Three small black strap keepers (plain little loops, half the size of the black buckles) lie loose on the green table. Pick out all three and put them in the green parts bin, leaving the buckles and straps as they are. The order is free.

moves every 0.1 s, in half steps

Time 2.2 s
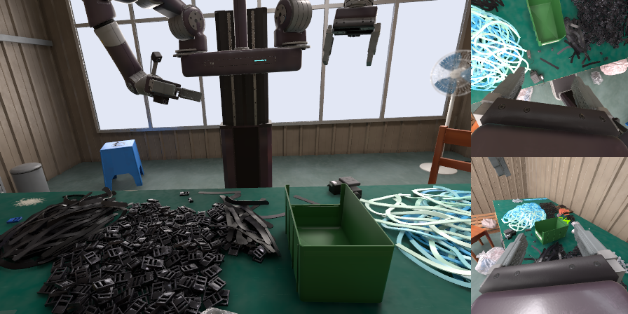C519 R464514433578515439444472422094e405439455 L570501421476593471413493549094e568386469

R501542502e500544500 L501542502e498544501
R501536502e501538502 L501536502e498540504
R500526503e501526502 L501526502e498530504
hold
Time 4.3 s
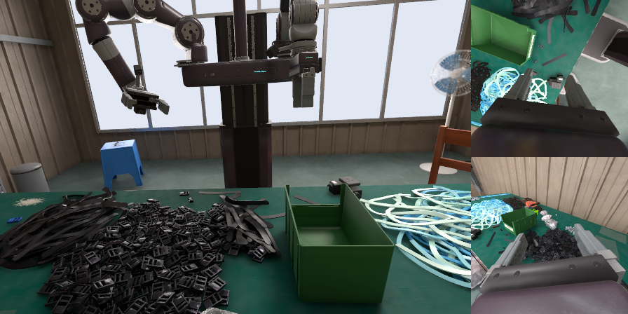C519 R433521437547515413418472451094e389447481 L540528421498598482493518598065e545404451

R455498521500522500500 L403552501467494519496
R460498520500520500500 L404552503469494525500
R464498519500516500500 L409554505470496530496
R470498517500514500500 L408554508471500534500
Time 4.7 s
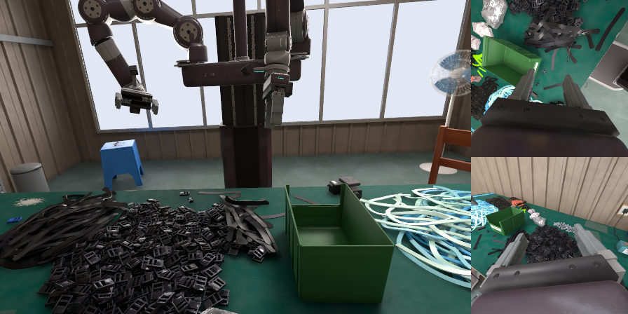C519 R425521440535515408412472462094e386447491 L521538421486592463486535592057e529418444

R479498515500512500500 L408554510473504537495
R489498509 L408554513477508542500
L409554518483510542500
L410554522490510544500
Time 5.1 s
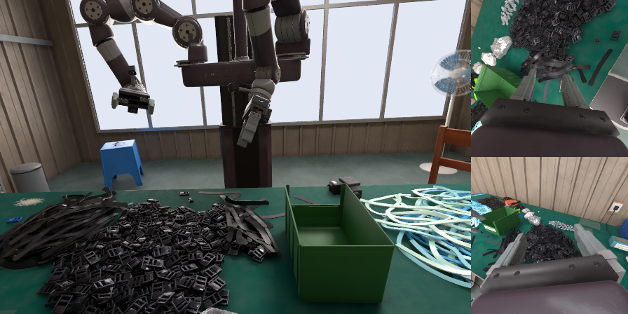C519 R420521443529515405409472468094e385447495 L498551424459575448478547586052e514441441

L411554524495510548500
L412556525502510547500
L415558525508510545497
L419560524514510540500
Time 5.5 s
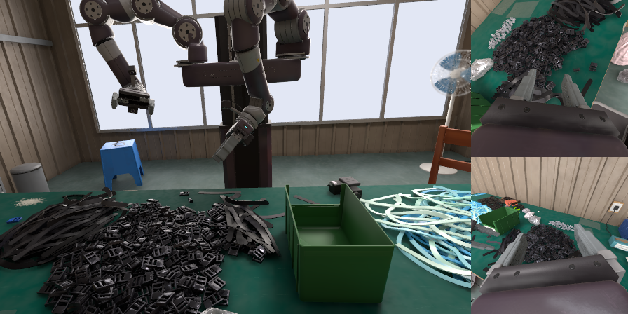C519 R420521442529515405409472468094e385447494 L478564429433558453471538588049e506464442

L425560525519508536500
L437558521521506526500
L449558516523504515500
L465552508521502506500
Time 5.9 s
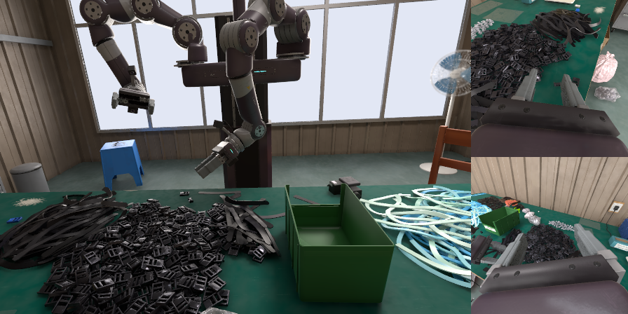C519 R420521442529515405409472468094e385447494 L464575433421549464470520593049e503480446

L478546505518498503500
L490536500514496501500
L496526498508496501500
hold
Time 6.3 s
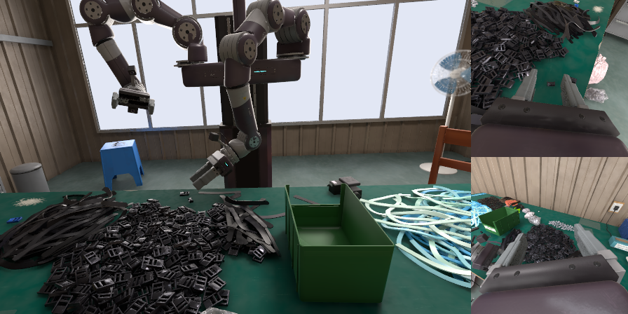C519 R420521442529515405410472468094e385447494 L459585434419551469469507595049e502487447

L504504499
hold
hold
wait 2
R503498503 L501496502
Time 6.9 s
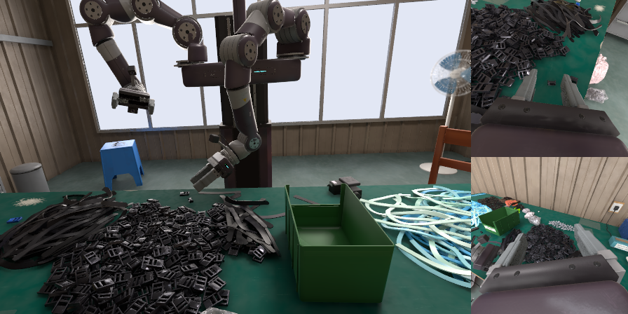C519 R420521442529515405410472468094e385447494 L459585434420551469468507595049e502488447

R504496502
R504496502
L503498500
hold
hold
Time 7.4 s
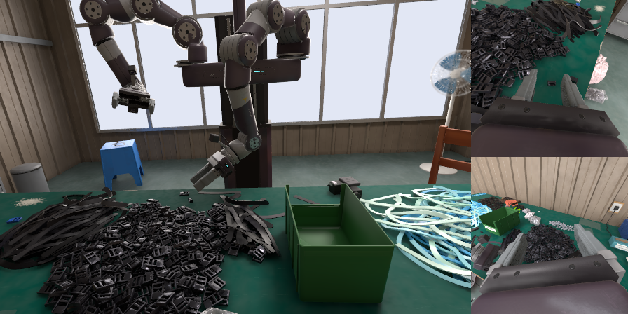C519 R421521443529515405410472468094e385447495 L459585434420551469468507595049e502487447

L493508504500502500485
L484520505
L480528504500502500500
L480530504500502500500
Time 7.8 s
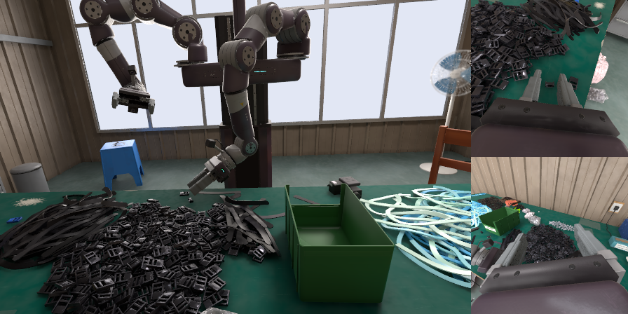C519 R421521443529515405409472468094e385447495 L455590434419551470470507595034e501491449

L484528503500502500500
L492526499
L496520498
L497512500
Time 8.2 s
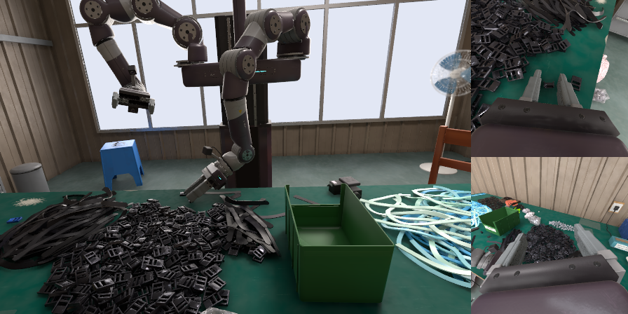C519 R421521443529515405410472468094e385447495 L453595434419551471470507595034e501497451

hold
L501502502
hold
hold
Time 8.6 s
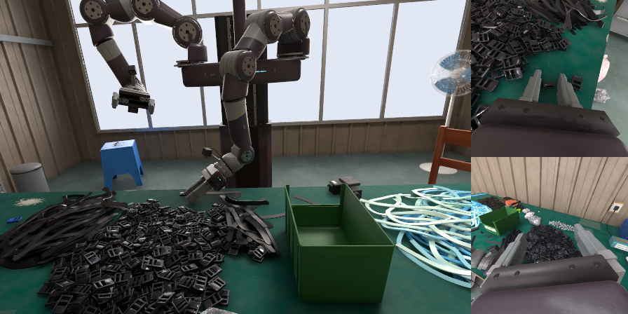C519 R421521443529515405410472468094e385447495 L453596434419551471470507595034e501498451

L503496500500502500466
hold
L501500502
hold
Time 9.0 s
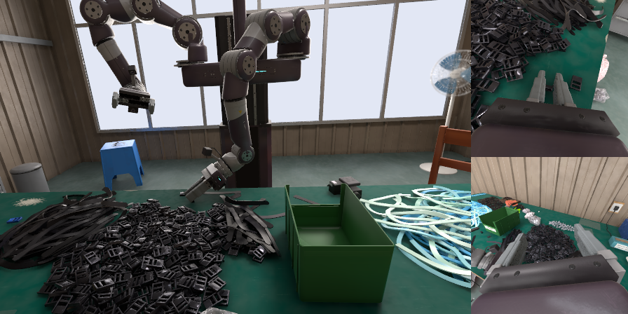C519 R421521443529515405410472468094e385447495 L453595434419551471471507595020e502497451

hold
hold
L510486502502496499500
L518466503502494499500
L532442498499488498500
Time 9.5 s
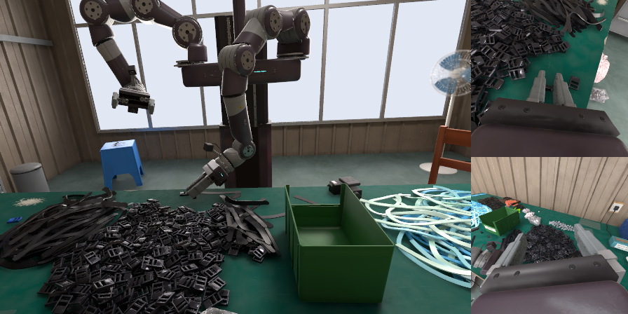C519 R420521443529515405409472468094e385447495 L455591434420552469468507594020e501494450

L547428488499484498500
L566426470499476498500
L576434451499470496500
L585442436499468496500
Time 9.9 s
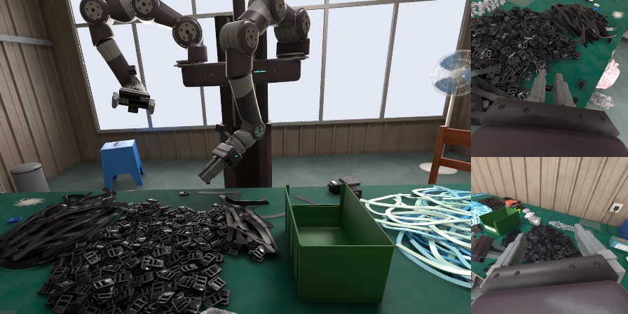C519 R421521443529515405410472468094e385447495 L467578429427554458454508589020e503479445

L587450429499466496500
L587458426499466496500
L586462422501466494500
L588468421501466494500
